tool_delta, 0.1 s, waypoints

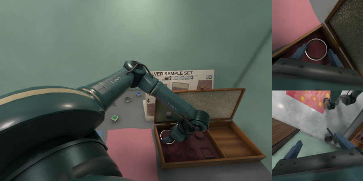R 438 225 -198, 0 100 0, -68 0 74, 110. L 167 523 316, -30 91 28, 66 -1 75, 72. Base. Head 47 37. Camera 570, 0 60 80, 100 0 0

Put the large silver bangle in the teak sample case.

R498501500500500500500 L496498511501500501510 B501500500 E499500
